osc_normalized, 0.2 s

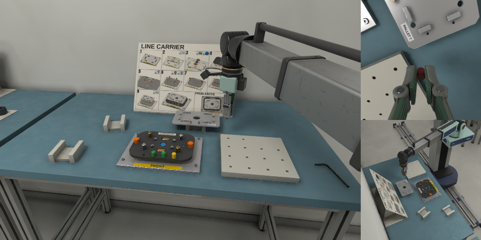R 321 -751 937, 0 0 -100, -37 -93 1, 11. Base. Camera 385 -22 1279, 12 -88 -46, -99 -14 0

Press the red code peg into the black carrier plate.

[0.223, 0.184, 0.001, 0.002, -0.002, -0.035, 1.00, 0.000, 0.000, 0.000]
